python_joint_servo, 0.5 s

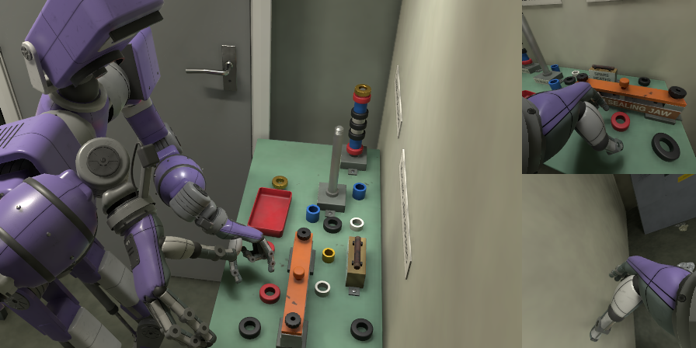R joints 42 94 14 144 64 -106 162, 397 -376 1258, 85 7 -52, -7 -97 -25, 96, tips 15 -12 123, 21 106 124, 4 106 125, -13 107 122. L joints 25 25 -55 124 -21 -78 103, 382 14 838, 28 -46 -85, -85 -53 1, 43, tips 15 -7 124, 15 -87 126, 6 -43 74, -10 -40 66. Torso joints 472. Base. Camera 519 -823 1852, -11 75 -65, 99 15 0
right.servo_j([0.733, 1.641, 0.244, 2.508, 1.111, -1.843, 2.829])
right.gripper.move(0.096)
right.move_thumb(0.015, -0.012, 0.123)
right.move_index(0.021, 0.106, 0.124)
right.move_middle(0.004, 0.106, 0.125)
right.move_ring(-0.013, 0.107, 0.122)
left.servo_j([0.434, 0.442, -0.952, 2.169, -0.368, -1.363, 1.805])
left.gripper.move(0.043)
left.move_thumb(0.015, -0.007, 0.124)
left.move_index(0.015, -0.087, 0.126)
left.move_middle(0.006, -0.043, 0.074)
left.move_ring(-0.010, -0.040, 0.066)
torso.move(0.472)
base.move(0.000, 0.000, 0.000)

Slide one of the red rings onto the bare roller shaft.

right.servo_j([0.732, 1.639, 0.243, 2.509, 1.109, -1.843, 2.828])
left.servo_j([0.424, 0.199, -0.941, 2.041, -0.615, -1.595, 1.960])
